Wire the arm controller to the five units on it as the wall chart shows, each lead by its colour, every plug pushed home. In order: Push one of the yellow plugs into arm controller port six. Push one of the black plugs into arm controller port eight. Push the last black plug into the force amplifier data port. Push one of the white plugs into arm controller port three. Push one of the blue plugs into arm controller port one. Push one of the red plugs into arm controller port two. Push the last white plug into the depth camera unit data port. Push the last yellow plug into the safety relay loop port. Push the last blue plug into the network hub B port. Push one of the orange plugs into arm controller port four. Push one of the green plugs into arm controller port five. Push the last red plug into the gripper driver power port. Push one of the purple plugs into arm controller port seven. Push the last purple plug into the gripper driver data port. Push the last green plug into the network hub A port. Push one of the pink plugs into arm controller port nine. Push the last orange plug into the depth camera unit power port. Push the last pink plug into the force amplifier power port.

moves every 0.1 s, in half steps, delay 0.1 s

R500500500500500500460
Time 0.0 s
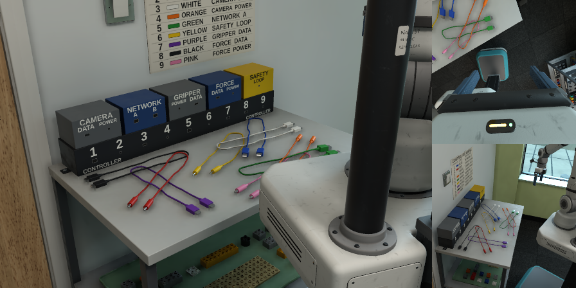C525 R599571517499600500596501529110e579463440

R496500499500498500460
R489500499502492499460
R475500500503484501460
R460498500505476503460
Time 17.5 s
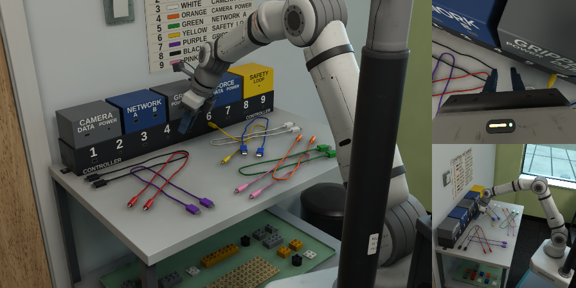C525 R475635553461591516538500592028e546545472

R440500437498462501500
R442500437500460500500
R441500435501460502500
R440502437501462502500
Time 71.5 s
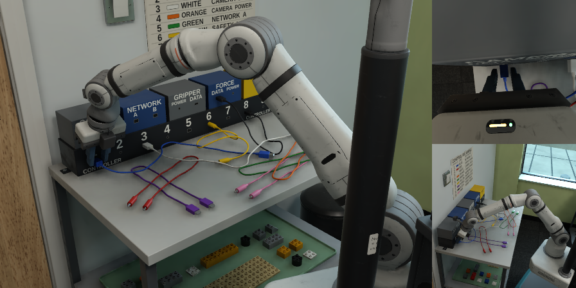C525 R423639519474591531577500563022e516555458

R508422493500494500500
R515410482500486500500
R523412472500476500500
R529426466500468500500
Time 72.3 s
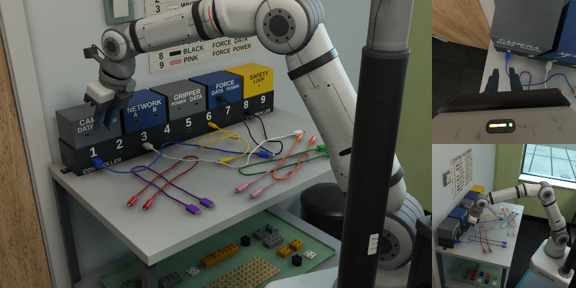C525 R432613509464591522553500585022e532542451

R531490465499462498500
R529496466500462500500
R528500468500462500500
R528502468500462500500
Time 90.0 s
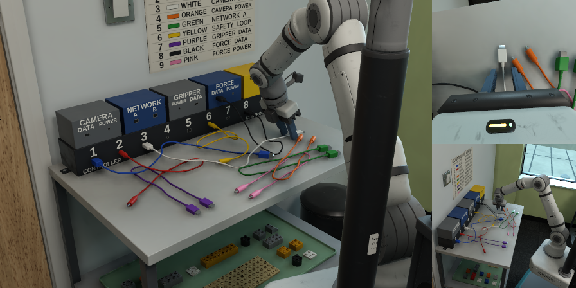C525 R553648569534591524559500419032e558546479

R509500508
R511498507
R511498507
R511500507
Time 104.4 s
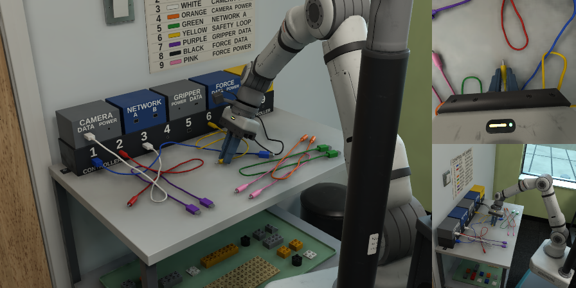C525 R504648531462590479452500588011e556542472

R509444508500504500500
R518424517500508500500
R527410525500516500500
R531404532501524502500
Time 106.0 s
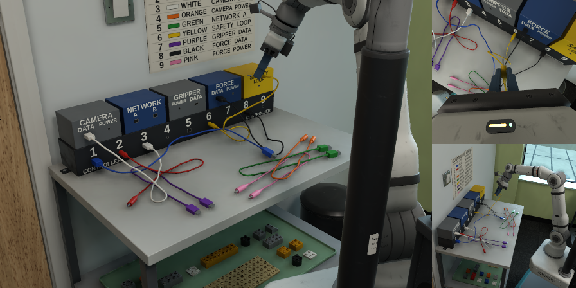C525 R528598559458590514532500595011e569535459

R536500568502538499500
R535508571503538501500
R531520576502538499500
R530532581500538500500
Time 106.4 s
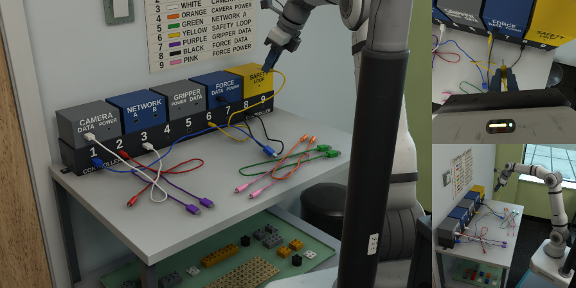C525 R536599573463590525556501583011e570537465

R524546587500536500500
R520558590502532499500
R511566587502522499500
R505568580503514501500
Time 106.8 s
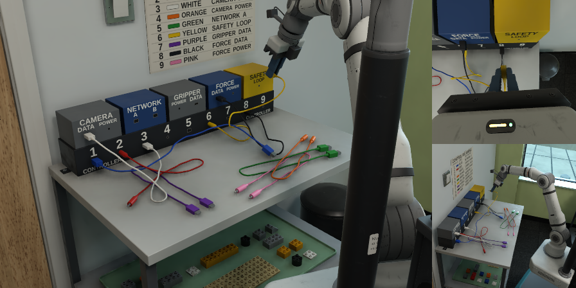C525 R540611593471590533576501566011e569546482

R500562567
R496552554
R494536535
R496522520
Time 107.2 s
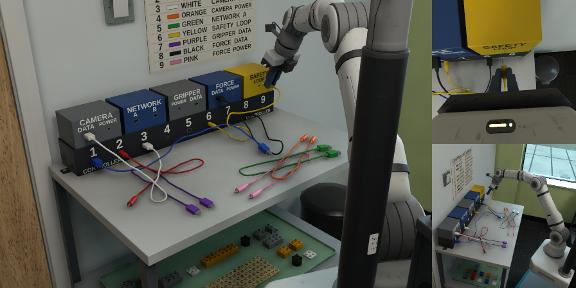C525 R540622604471590534577501563011e568554491

R499508509
hold
R500500500
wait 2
R497500503499502498500
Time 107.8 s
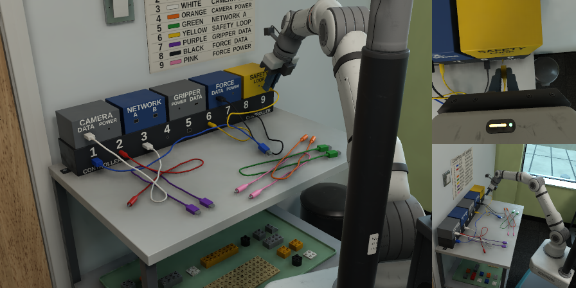C525 R540624606471589534577500563011e567556494

R495500506
R494500506
R494500506
R492500507
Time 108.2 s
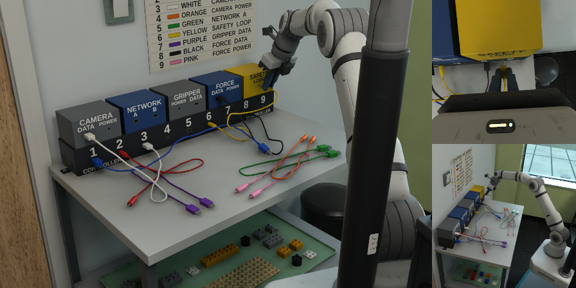C525 R539624607472590534578500563011e567558496

R492500509
R494498508
R494498508
R492498509500500500500
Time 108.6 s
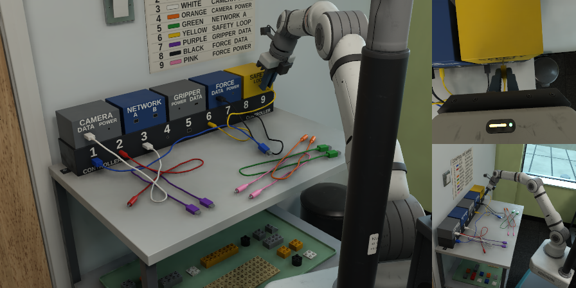C525 R537624609473590534578500563011e566559497

R490498509
R490498509
R491500511
R489500512
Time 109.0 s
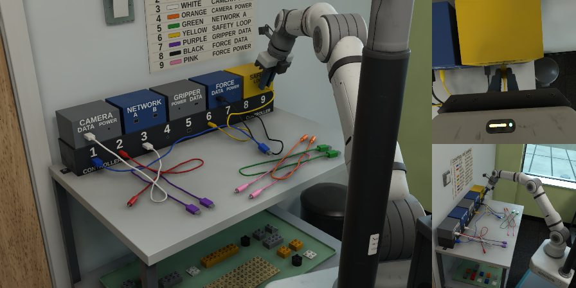C525 R537624610473590533578500563011e565561498

R488500514
hold
hold
R497500503503500501500
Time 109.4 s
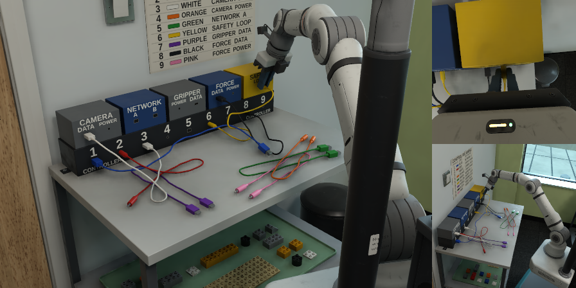C525 R536624611473591533578500563011e565562500

R500500500500500500514
R499498498500500500511
hold
hold
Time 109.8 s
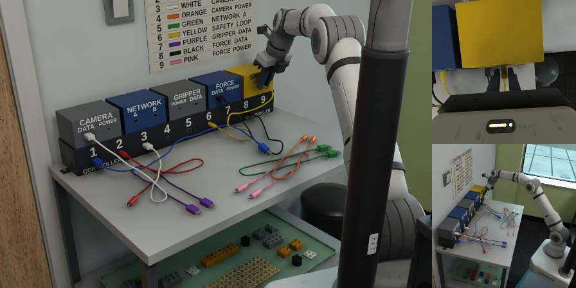C525 R536624611473591533578500563022e565562499

R502498499
R502486499
R502468499500502500496
R499438496
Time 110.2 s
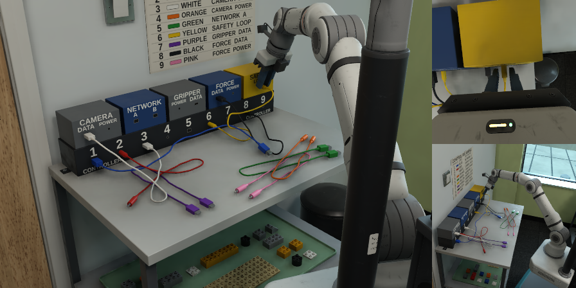C525 R536622611473591533578500563018e565561499

R498414488500506500500
R496400474499516498500
R492402461497526499500
R486418448497532499500
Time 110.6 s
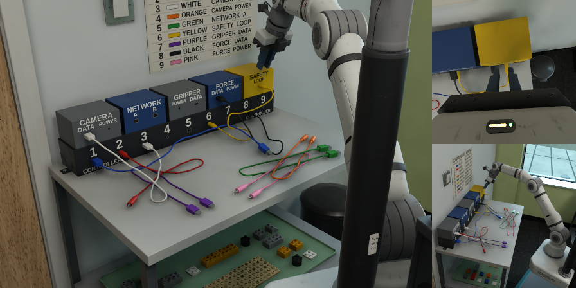C525 R535604607477591535583500556018e564558496

R484438442497536499500
R480456443497540499500
R479472446497540499500
R477484447497540499500
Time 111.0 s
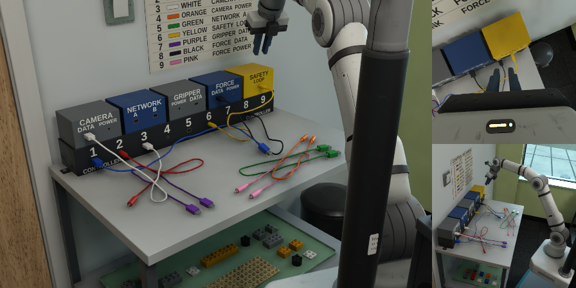C525 R531592596487592538595500532018e562549485

R477492447497540499500
R475498449496540501500
R474504452496540501500
R473510454496540499500
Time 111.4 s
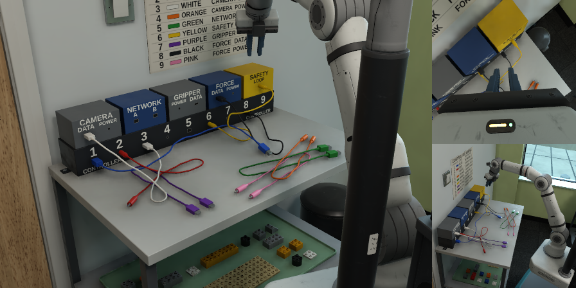C525 R526591585498592538600501504018e559543475

R469512455496540499500
R469518455496540501500
R470520457498540501500
R468524458498540501500
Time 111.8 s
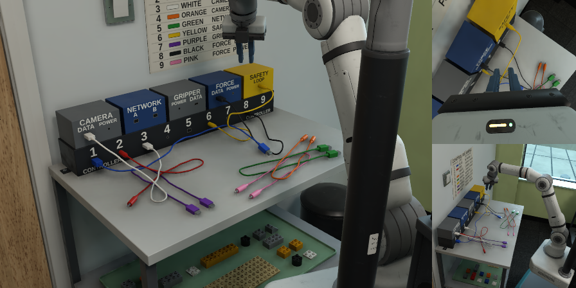C525 R519595574510593534596500471018e554542470

R466526460496540501500
R465530463496540501500
R464534465496540501500
R461540464499540503500
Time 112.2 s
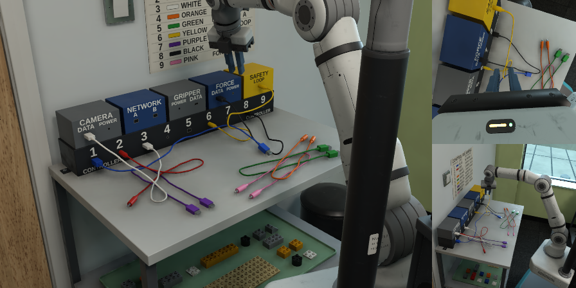C525 R512601566519594528583500445018e549543470

R462542466499540503500
R461546468497540503500
R457554472497540503500
R456562474499538503500
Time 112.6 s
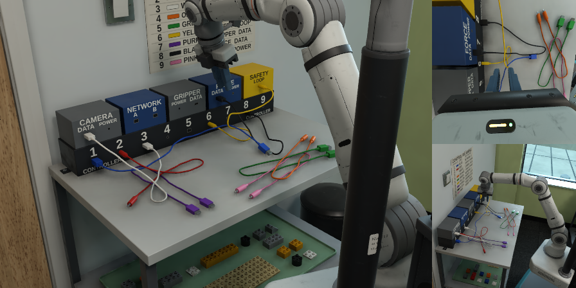C525 R504611560524595520564500423018e543546472

R456568474499538503500
R462572481498532501500
R471570488498524501500
R484554495499512503500
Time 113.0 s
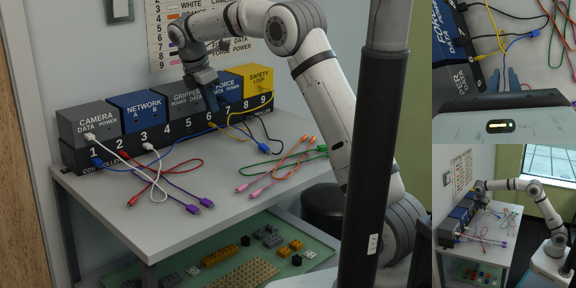C525 R496624556528595514546499411018e538550475

R493534498501506502500
R499514498
hold
hold
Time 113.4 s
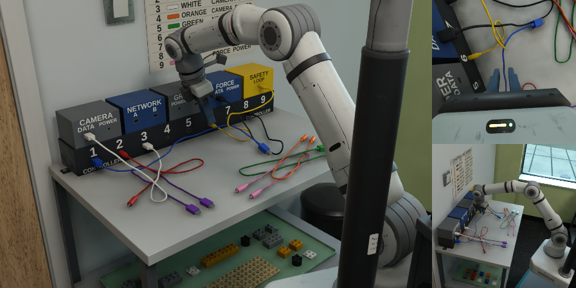C525 R495630555528595512542500409018e535552477

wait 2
R500508500
R498520501500498500500
R498528501
R499530498
